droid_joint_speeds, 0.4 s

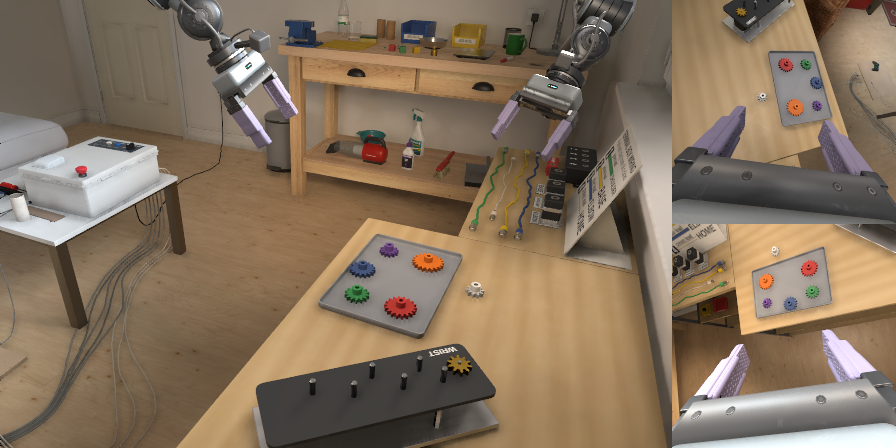R joints 45 19 -70 73 -67 -8 -140, 411 14 302, -21 50 -84, 97 1 -24, 94. L joints -38 82 -48 104 28 5 -118, 201 419 267, 57 -34 -75, -38 -92 14, 94. Torso joints 727. Base. Camera 1172 458 573, -81 -34 -47, -40 92 2

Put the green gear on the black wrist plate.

[0.00, 0.01, 0.00, 0.00, 0.00, 0.00, 0.00, 0.00, 0.01, -0.01, 0.00, 0.00, -0.01, 0.00, -0.01, 0.00, 0.000, 0.000, -0.008, -0.060]
